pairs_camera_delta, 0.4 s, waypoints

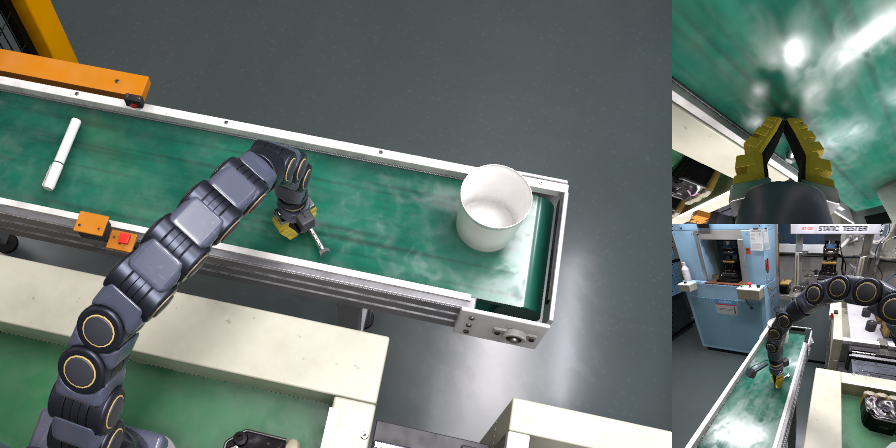R -63 4 1361, 1 43 90, 85 -48 22, 0. Camera 1252, 0 -43 -90

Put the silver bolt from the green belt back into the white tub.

position x=+6 y=-5 z=-20 rotation rx=-0.1 ry=-0.2 rz=+1.2 grip=+27
